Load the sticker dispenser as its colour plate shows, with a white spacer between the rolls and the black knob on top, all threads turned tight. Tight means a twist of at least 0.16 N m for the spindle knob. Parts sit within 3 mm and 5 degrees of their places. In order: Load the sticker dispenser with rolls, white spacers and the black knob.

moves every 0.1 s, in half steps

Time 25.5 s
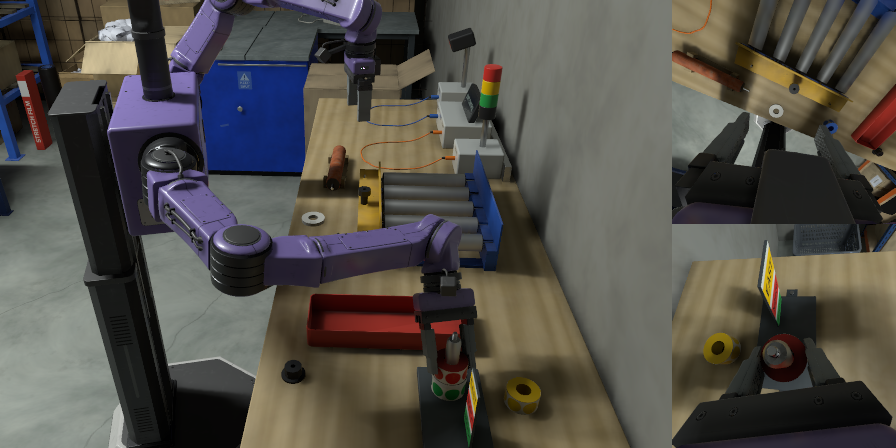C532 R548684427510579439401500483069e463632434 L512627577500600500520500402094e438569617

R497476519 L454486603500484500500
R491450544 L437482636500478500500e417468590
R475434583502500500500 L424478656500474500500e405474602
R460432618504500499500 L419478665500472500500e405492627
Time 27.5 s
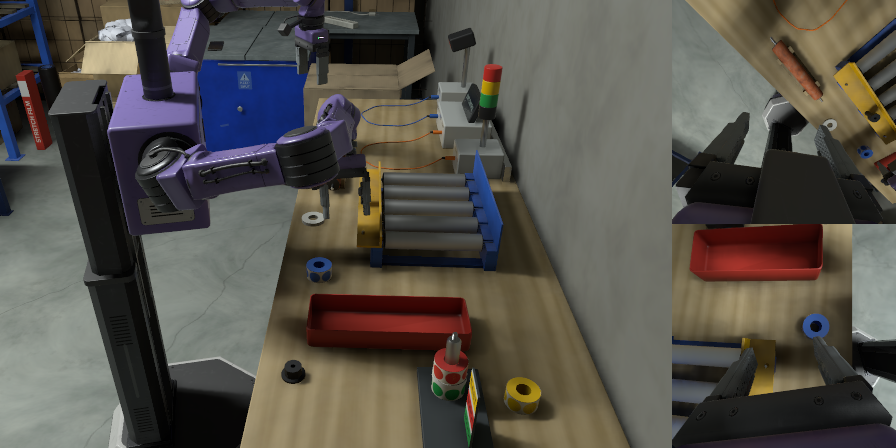C532 R504669531508588454401500483079e488606475 L483628639500600500553500415094e407586673

R423536664511500502500e525512644
R426564658511500502500e522538638
R430592647511502502500e518562635
R437606636511500502500e510576626
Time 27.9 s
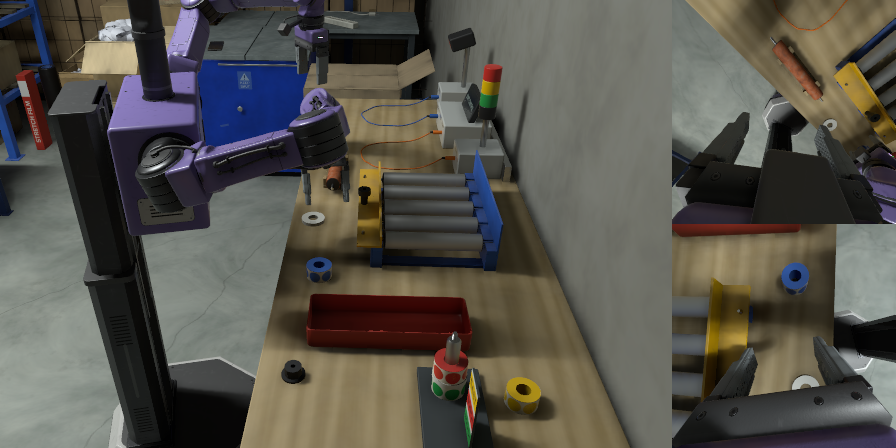C532 R493676555507590457401500483079e492609496 L483628639500600500553500415094e407586673

R445600614e502574611
R456584592508500501500e496564588
R471554559e496544551
hold
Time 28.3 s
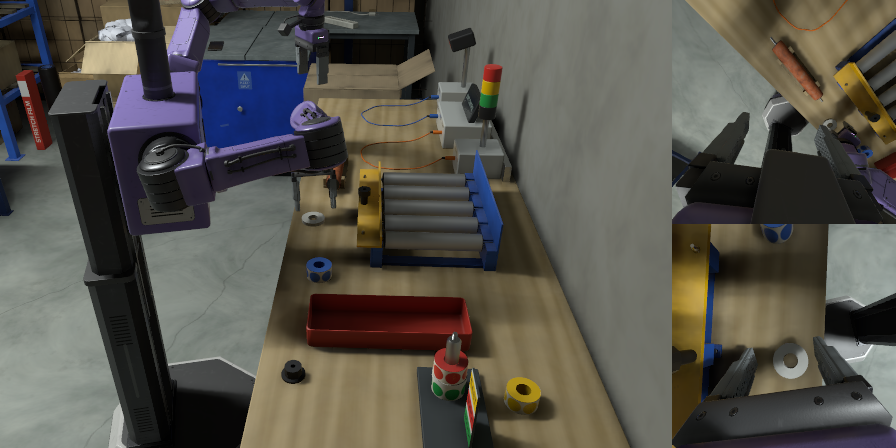C532 R486690570507591460401500484079e492619511 L483628639500600500553500415094e407586673

R494512513
hold
hold
hold
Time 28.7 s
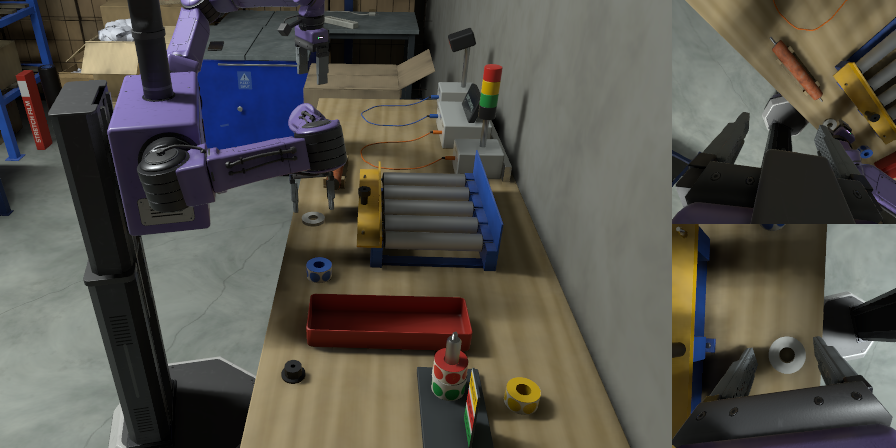C532 R485691572507592461401500484079e492620512 L483628639500600500553500415094e407586673

R498516502
R499532504
R498542502
R500542502
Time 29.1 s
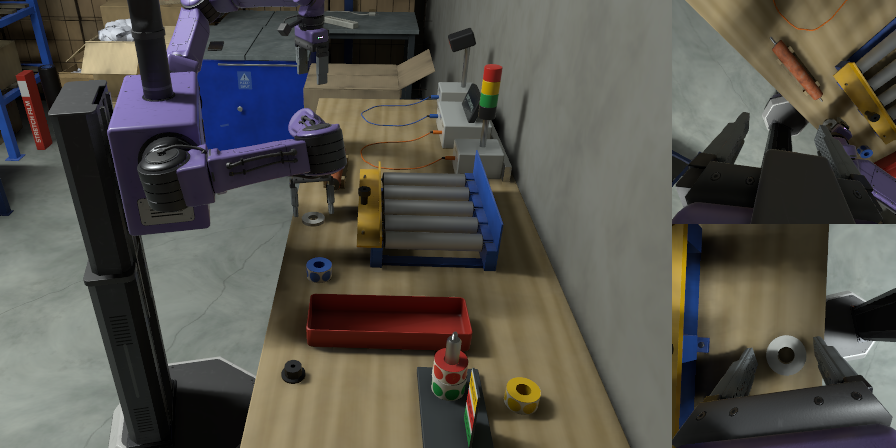C532 R485695572507592461401500484079e492622513 L483628639500600500553500415094e407586673

R500530502
hold
R498506500
R498502500500500500460
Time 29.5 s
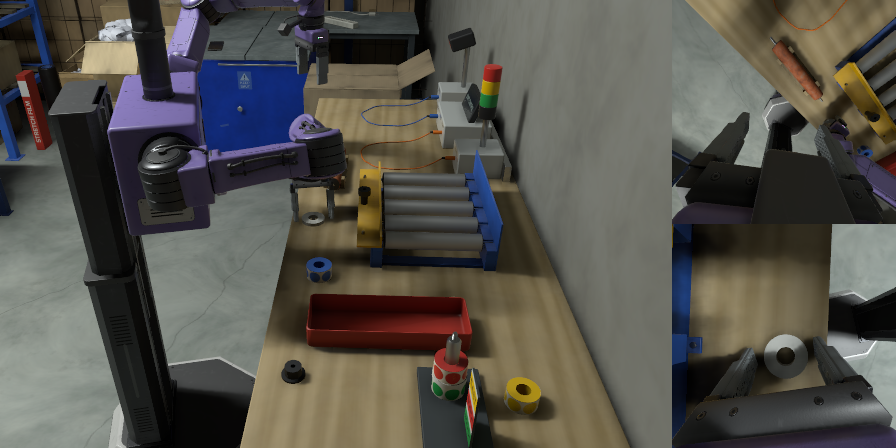C532 R485698572507592461401500484079e492624514 L483628639500600500553500415094e407586673

R500500500500500500460
R500500500500500500460
R500500500500500500490
R500500498500500500490
R500500498500500500490
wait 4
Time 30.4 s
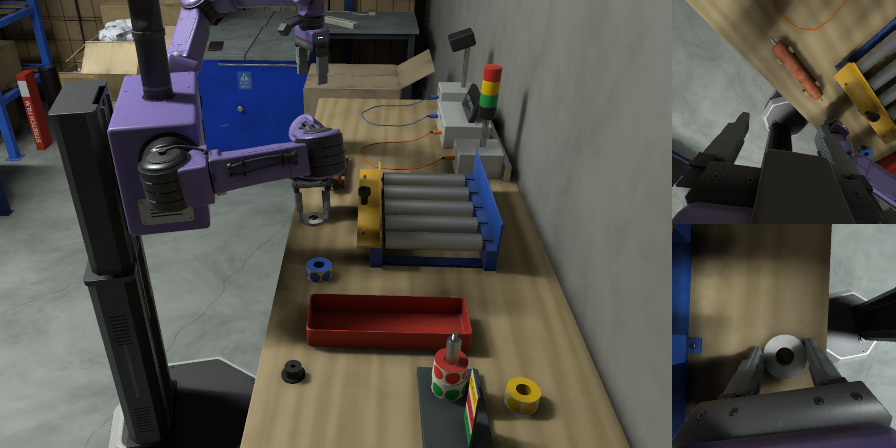C532 R485698572507592461401500484058e492624514 L483628639500600500553500415094e407586673

R503470495e502486488
R508438485e502464477
R523406452e507442440
R537392415e506426408
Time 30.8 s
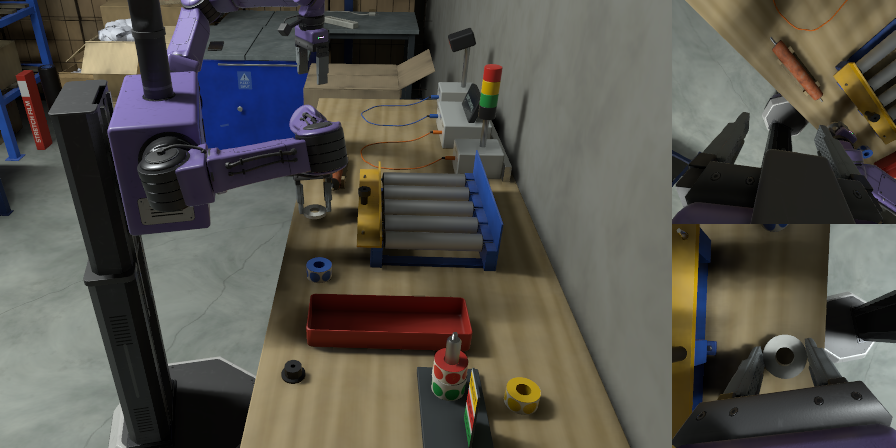C532 R486690569507592462401501484058e492620511 L483628639500600500553500415094e407586673

R550390383e502424374
R559392363e493430355 L500498498
R563404352e484446347
R566420344e473462342
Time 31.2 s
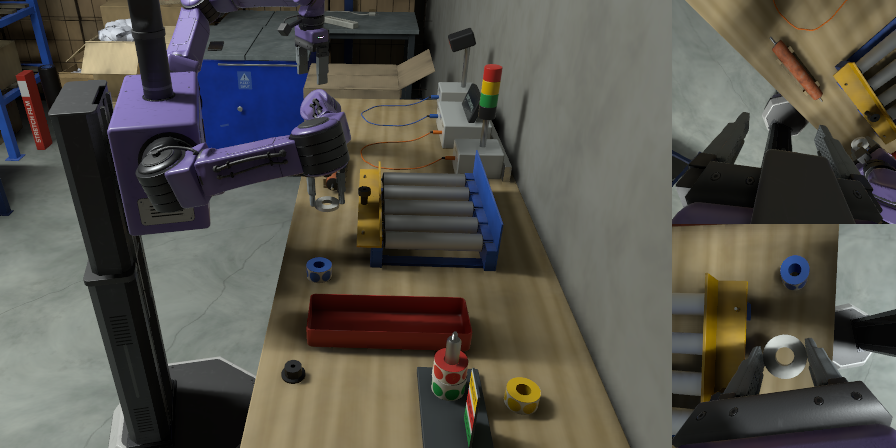C532 R495674549507592462401501484058e492610490 L483628639500600500553500415094e407586673

R569440337e463480342
R572458332e455502343
R576472328e447520348
R575480326
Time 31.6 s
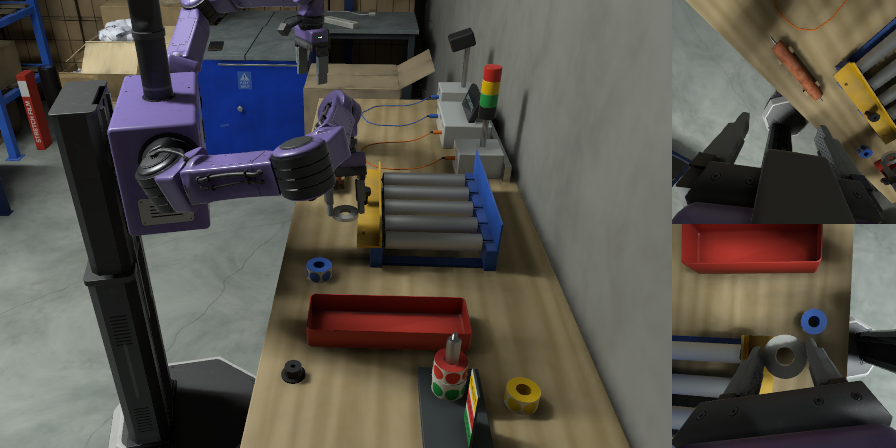C532 R506667525507592462401500484058e486609467 L483627639500600500553500415094e407586673

R577482324
R575484324
R575482324e426544394
R575482324
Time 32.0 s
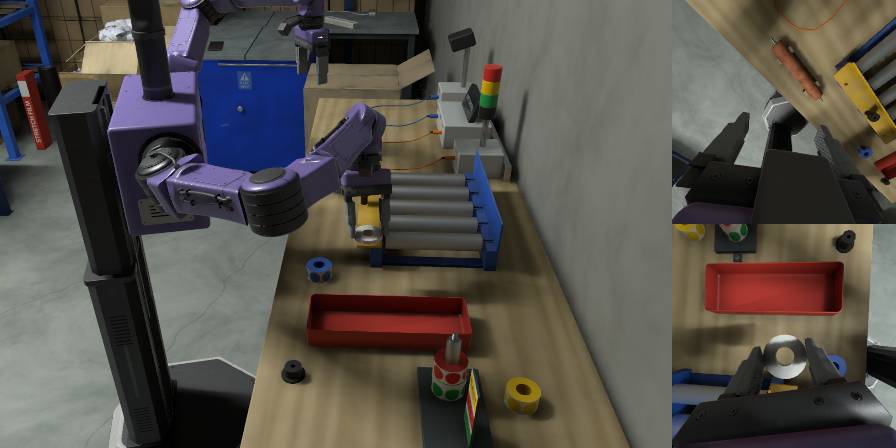C532 R517664499507592462401500484058e476614448 L483627639500600500553500415094e407586673

R577482324
R577484322498500500500
R577484322
R577482322
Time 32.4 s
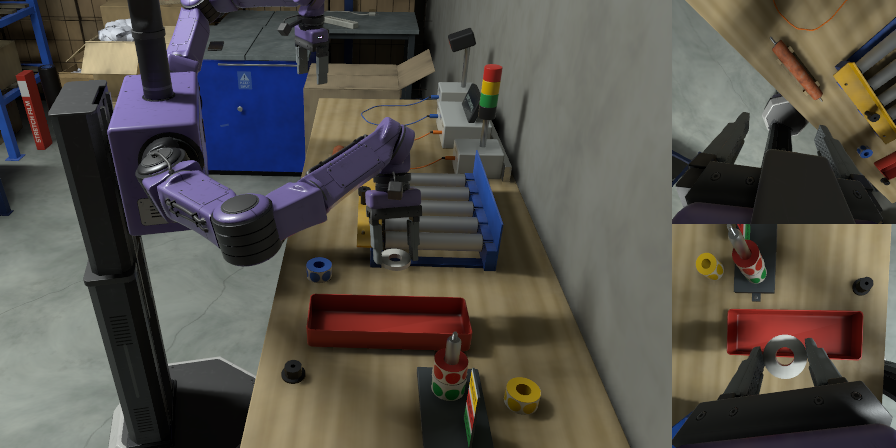C532 R529662473506592462401500484058e466620437 L483627639500600500553500415094e407586673

R577482322e465528471
R577484324
R575492324
R574500328
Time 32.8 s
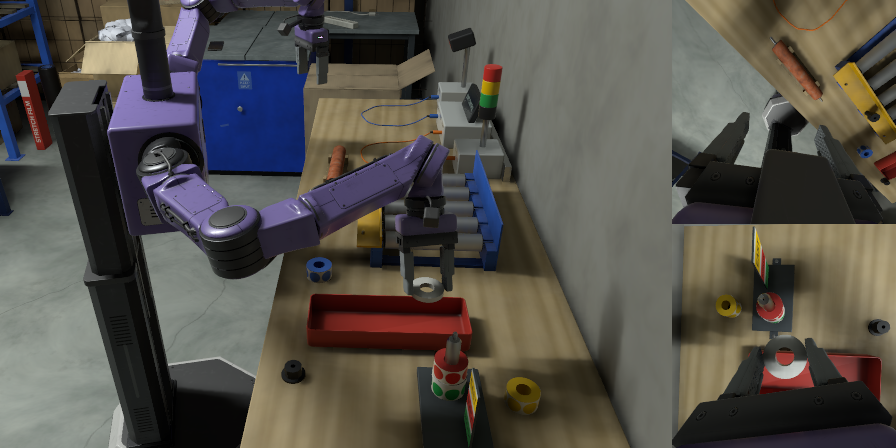C532 R540660447506592462401499484058e462623434 L483627639500600500553500415094e407586673

R563508350
R551512378
R532510420
hold
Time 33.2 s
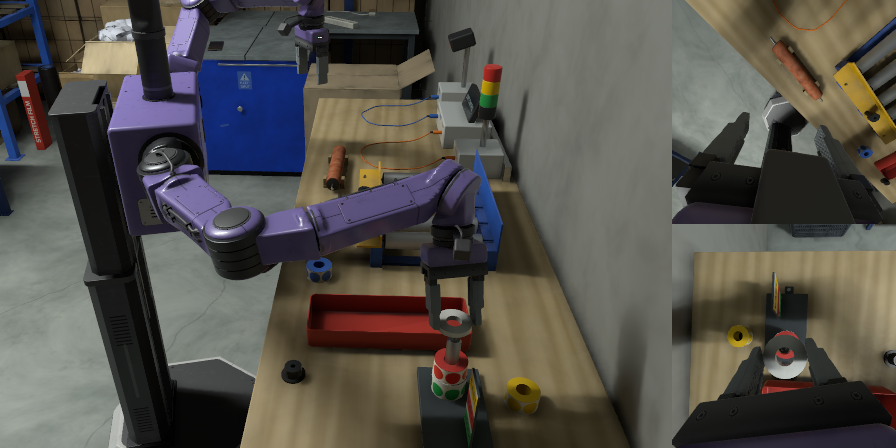C532 R548661429506592462401500484058e463624434 L483627639500600500553500415094e407586673

hold
hold
hold
hold
R500522500
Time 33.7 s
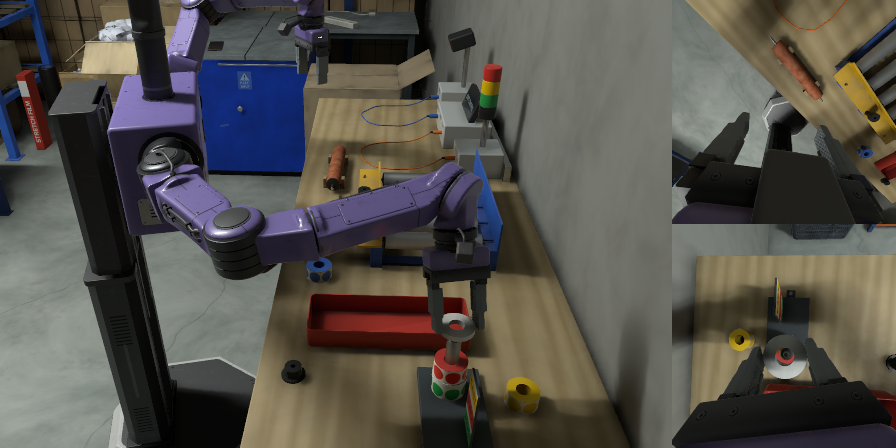C532 R548661428506592461401500484058e463624434 L483627639500600500553500415094e407586673

R500542500
R500562500
R500570500
R500574500
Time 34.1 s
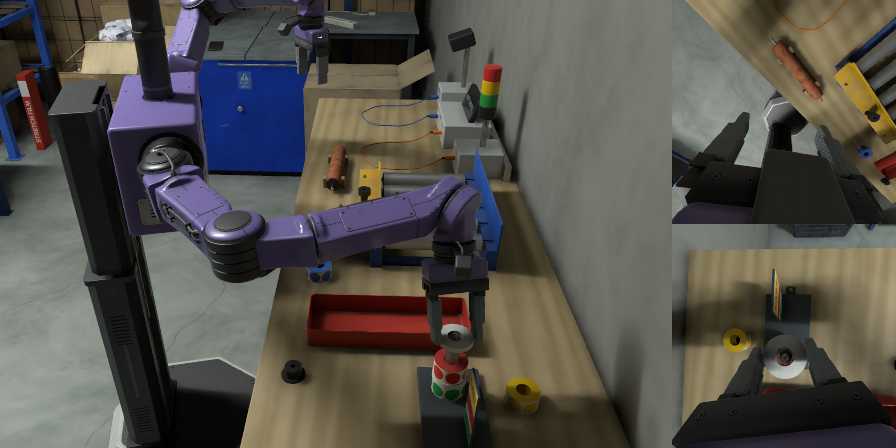C532 R548668428506592461401500484058e463625434 L483627639500600500553500415094e407586673

R500570500
R500552500
hold
hold
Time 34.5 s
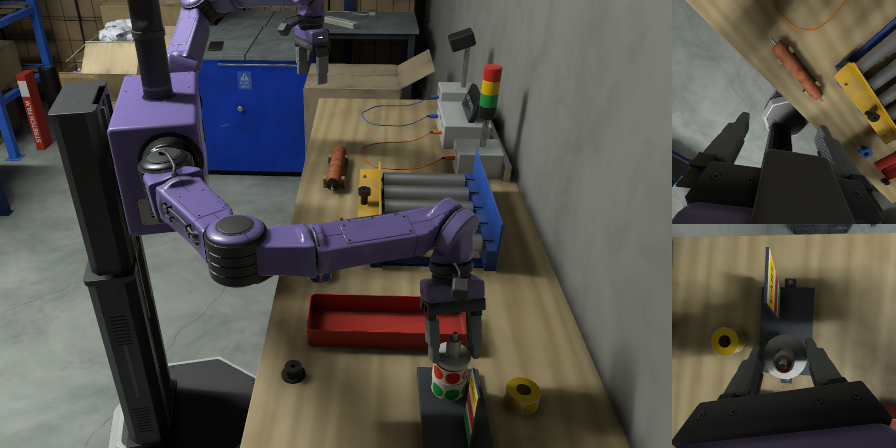C532 R548677428506592461401500484058e462627434 L483627639500600500553500415094e407586673

hold
hold
R500500500500500500517
hold
